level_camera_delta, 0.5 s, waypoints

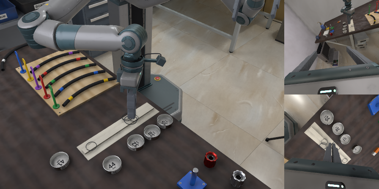R -33 628 600, -3 98 -19, -15 -19 -97, 4. L 421 437 932, -32 47 -82, -80 33 50, 128. Camera 687, 0 67 74, 100 0 0

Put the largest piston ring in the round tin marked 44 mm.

R483488436482564471502 L500500500500500500500
